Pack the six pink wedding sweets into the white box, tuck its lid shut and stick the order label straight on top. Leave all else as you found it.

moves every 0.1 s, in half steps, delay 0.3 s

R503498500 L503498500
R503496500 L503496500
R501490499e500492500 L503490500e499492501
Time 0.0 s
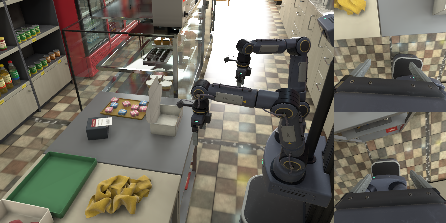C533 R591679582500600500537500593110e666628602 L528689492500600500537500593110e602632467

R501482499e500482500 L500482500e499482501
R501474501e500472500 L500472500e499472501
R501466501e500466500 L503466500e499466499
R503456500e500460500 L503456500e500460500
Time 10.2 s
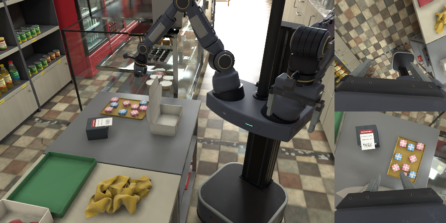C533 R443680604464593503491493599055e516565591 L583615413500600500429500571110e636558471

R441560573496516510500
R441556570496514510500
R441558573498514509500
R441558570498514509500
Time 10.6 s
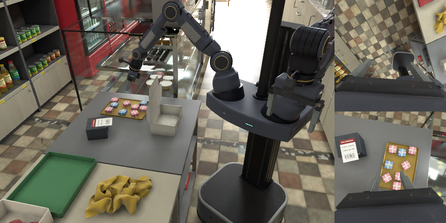C533 R430693619459591506501494600055e504578599 L583615413500600500429500571110e636558471

R439560572498516511500
R441558570498516511500
R441558570498514509500
R442556569498514509500
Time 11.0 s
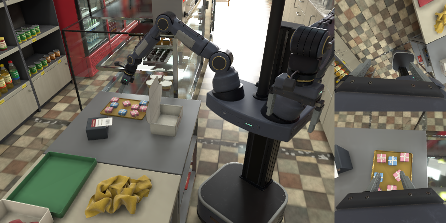C533 R419704633456589508511496599055e495594608 L583615413500600500429500571110e636558471

R449550561498512509500
R458540551498512509500
R474522528
R490506507
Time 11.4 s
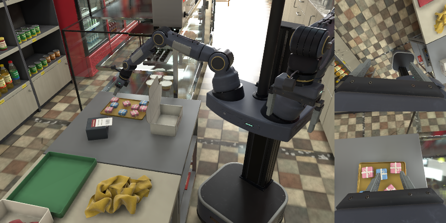C533 R407716648451587512521498598055e488615614 L583615413500600500429500571110e636558471

hold
hold
hold
hold
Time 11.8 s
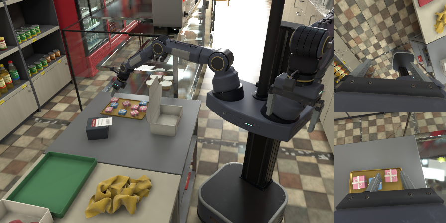C533 R401722655449585514526500596055e487628616 L583615413500600500429500571110e636558471

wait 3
R504496498
hold
R501494499
hold
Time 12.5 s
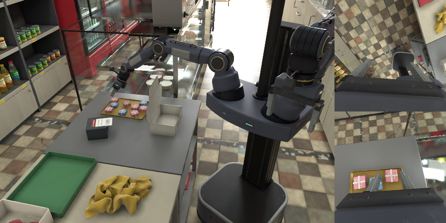C533 R401722655449585514526500596055e487627616 L583615413500600500429500571110e636558471

hold
R502524504
R500550508501500501500
R503560508
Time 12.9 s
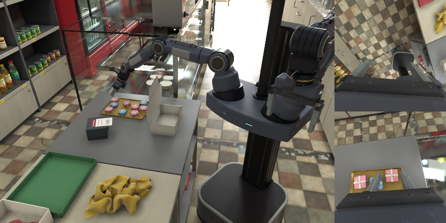C533 R401722655449585514526500596055e487627616 L583615413500600500429500571110e636558471

R502542504
R501526501
R500510500
R503502500
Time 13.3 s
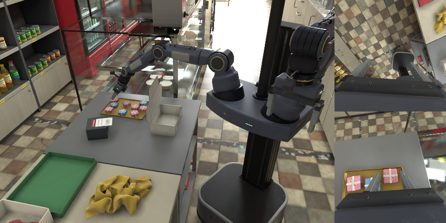C533 R400729656449585514526500596055e487635616 L583615413500600500429500571110e636558471

hold
hold
R501496501500500500497
R503498500
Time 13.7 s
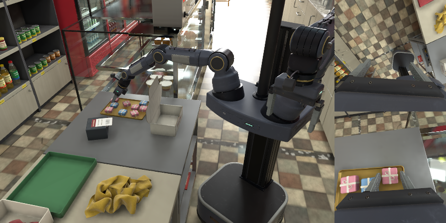C533 R400734656449585514526500596055e487640616 L583615413500600500429500571110e636558471

hold
hold
R500496500500500500497
hold
R503498500500500500497
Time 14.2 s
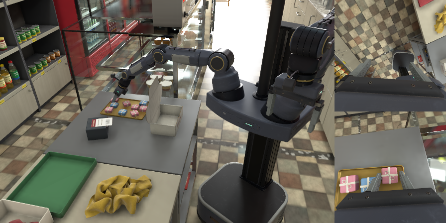C533 R400734656449585514526500596052e487640616 L583615413500600500429500571110e636558471

hold
R503498500500500500497
hold
hold
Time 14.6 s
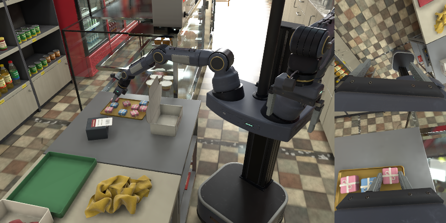C533 R400734656449585514526500596046e487640616 L583615413500600500429500571110e636558471

hold
R503472500
R504446496499500501500
R506430473
R515438443499500499500
R519452417
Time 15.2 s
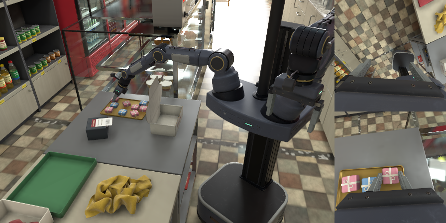C533 R400731656449585514526500596046e487638616 L582615414500600500429500571110e636558471

R523462401500500497500
R524470394
R524470391500500497500
R526472396498500496500
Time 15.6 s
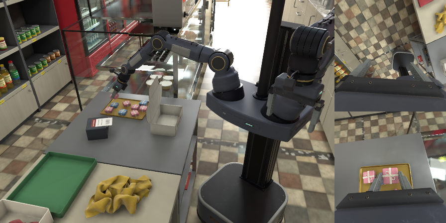C533 R403720643449585514526500596046e486620612 L583615413500600500429500571110e636558471

R525472393
R524472397500498497500
R523470393500498497500
R523470396
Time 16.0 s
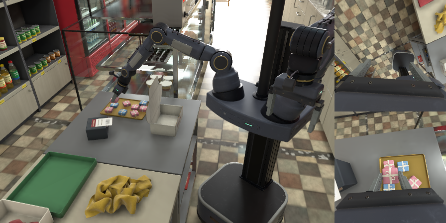C533 R408714621451586513526500597046e485606598 L583615413500600500429500571110e636558471

R524472394497500497500
R524472394
R524472394500500497500
R524472397500500497500
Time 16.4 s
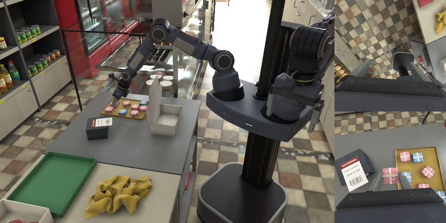C533 R413709602452587513525500597046e487596581 L583615413500600500429500571110e636558471

R523472396500498497500
R524472394
R524472394500500497500
R524472394500500497500
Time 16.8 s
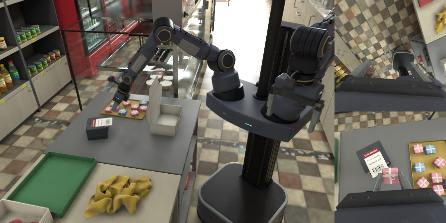C533 R418703578454588512525501597046e492591562 L583615413500600500429500571110e636558471

R526472396500500497500e552502409
R533476400500500497500e555502417
R544478405500498497500e559498427
R568488424498498496500e561488442
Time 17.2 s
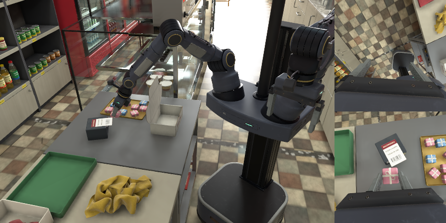C533 R423698555455589511525500597046e501588543 L583615413500600500429500571110e636558471

R588496443
R601506471
R608512483500500497500
R610516493
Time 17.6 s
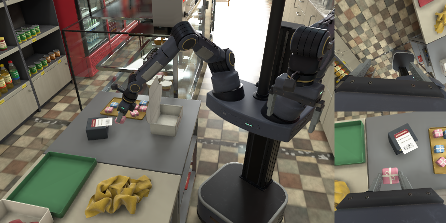C533 R435694537457590510524500597046e514587528 L583615413500600500429500571110e636558471

R610516496498498496500
R611518507
R603518521
R581522548500500497500
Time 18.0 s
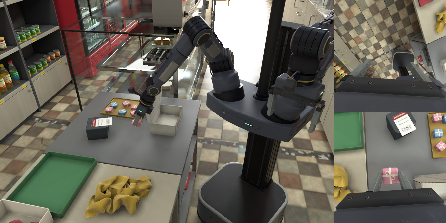C533 R457697534458590510524500597046e526581523 L583615413500600500429500571110e636558471

R560524574498500496500
R535526595498500496500
R518524607498500496500
R510524610
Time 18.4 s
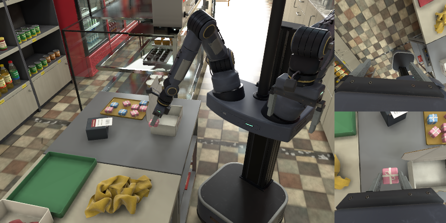C533 R474700538460591510523500597046e530576526 L583615413500600500429500571110e636558471

R510524610500500497500
R510522599500500497500
R507516578
R505508548499500499500
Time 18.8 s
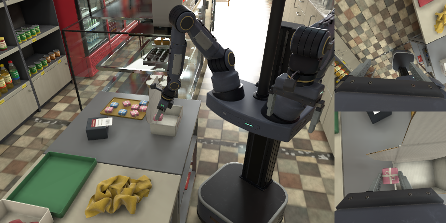C533 R479706562462592509523500597046e512575546 L583615413500600500429500571110e636558471

hold
hold
hold
hold
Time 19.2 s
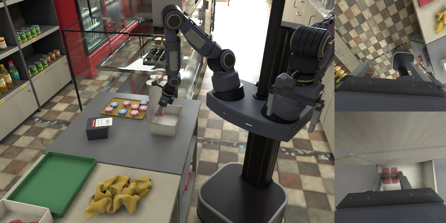C533 R480709575463593508523500597046e502577563 L583615413500600500429500571110e636558471

hold
R502500504
hold
hold
R501500501
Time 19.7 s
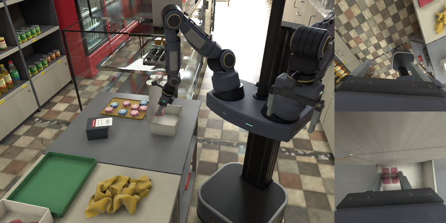C533 R480709575463593508523500597046e502577563 L583615413500600500429500571110e636558471

hold
R499504501
R493526502500498500500
R489554500
R490574496
R494576495
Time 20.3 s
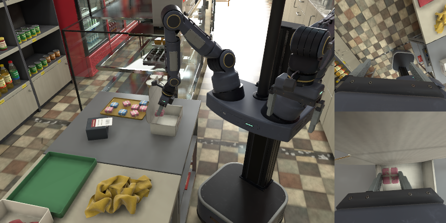C533 R480710576463593508523500597046e501578564 L583615413500600500429500571110e636558471

R498564496500500500500
R500552497
R501540499
R503532500
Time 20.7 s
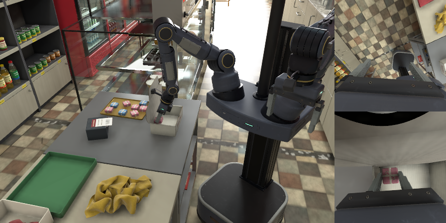C533 R478722575463593508522500598046e491592561 L583615413500600500429500571110e636558471

R501518501
hold
hold
R501500501500500500504
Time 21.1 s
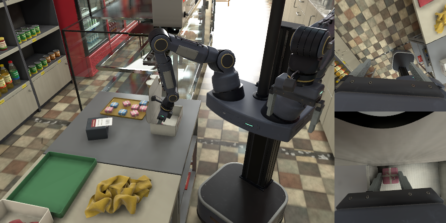C533 R478733575463593508522500598046e486602559 L583615413500600500429500571110e636558471

hold
hold
hold
R500488500
R500466500
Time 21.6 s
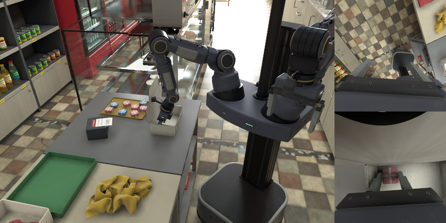C533 R478734575463593508522500598048e486603559 L583615413500600500429500571110e636558471

R503440503500500500505
R506416508
R510402509500498497500
R517400511500492494500
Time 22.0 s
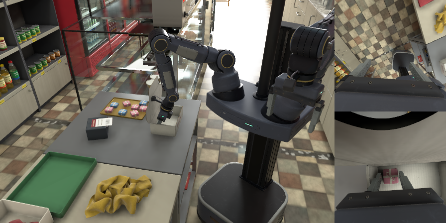C533 R477731575463593508522500598050e487600559 L583615413500600500429500571110e636558471

R522408512497486489500
R523426516494478483500
R522440520492472479500
R519446523493470478500
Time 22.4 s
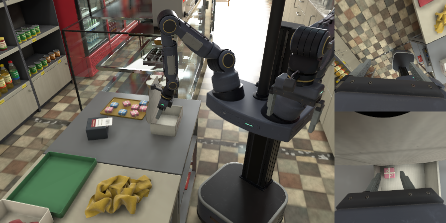C533 R479712576465593507520500598055e499580565 L583615413500600500429500571110e636558471

R518446525493470478500
R519444526495470476500
R521442527495470476500
R522442526493470478500
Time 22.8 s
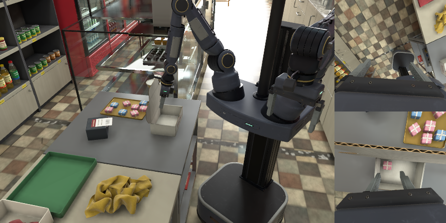C533 R483700579476597499504503600055e515565583 L583615413500600500429500571110e636558471

R522442523493470478500
R524442525492468476500
R522444526492470476500
R521444530492470476500
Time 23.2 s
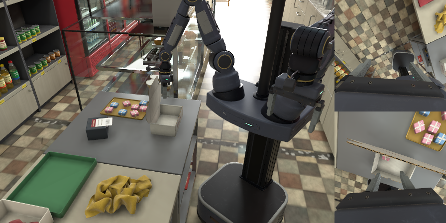C533 R487688584493599492483507598055e528560596 L583615413500600500429500571110e636558471

R520448535493472475500
R519454542493474475500
R515462557493476472500
R510474575492480471500
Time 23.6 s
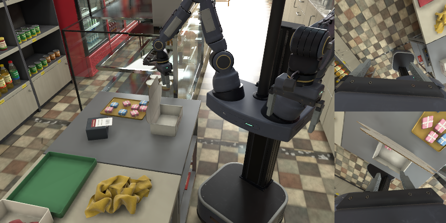C533 R492675591514598487462518591055e534558597 L583615413500600500429500571110e636558471

R504490590490488469500
R494510601492496471500
R480528598495500476500
R464542592498502487500
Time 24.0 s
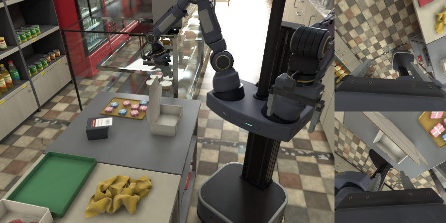C533 R494667602534593486451530582055e530559598 L583615413500600500429500571110e636558471

R446554576500504500500
R429562557503506514500
R417568537505506524500
R409572528507508531500
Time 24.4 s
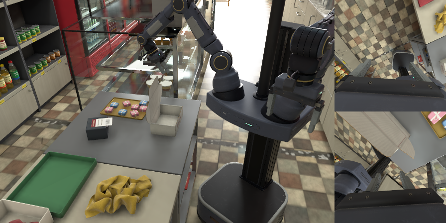C533 R490672621549585482456542580055e512571602 L583615413500600500429500571110e636558471

R408572523506508532500
R405570524506508535500
R406568522506506535500
R405568521507506534500
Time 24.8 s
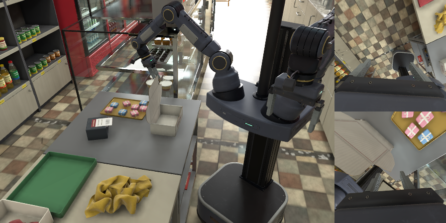C533 R476683630540590482455536582055e502583606 L583615413500600500429500571110e636558471

R406568522507508534500
R405568524506508535500
R402568524506508535500
R403566522506508532500
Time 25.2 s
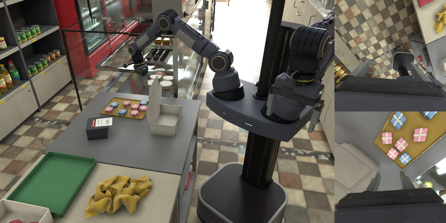C533 R454700635516597484452522585055e496594610 L583615413500600500429500571110e636558471

R410560521506508532500
R421550517505506530500
R444536514504506522500
R472516504
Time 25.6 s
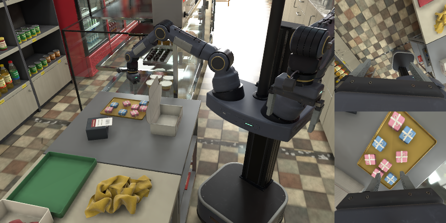C533 R434715640493599487453509588055e491609615 L583615413500600500429500571110e636558471

R492500500
hold
hold
hold
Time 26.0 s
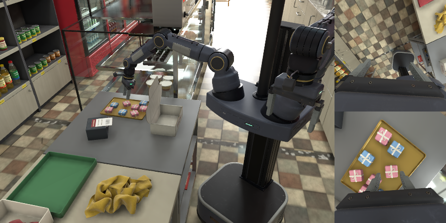C533 R423723643479597489456501590055e489619617 L583615414500600500429500571110e636558471

hold
hold
R503496497
hold
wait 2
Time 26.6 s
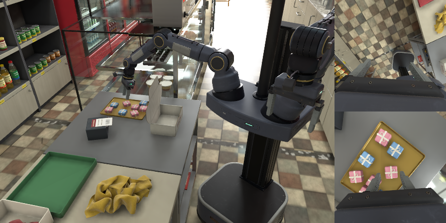C533 R422723642478597489456500590055e489618617 L583615413500600500429500571110e636558471

R503524503
R503550506
R503560506
R502546504501500501500
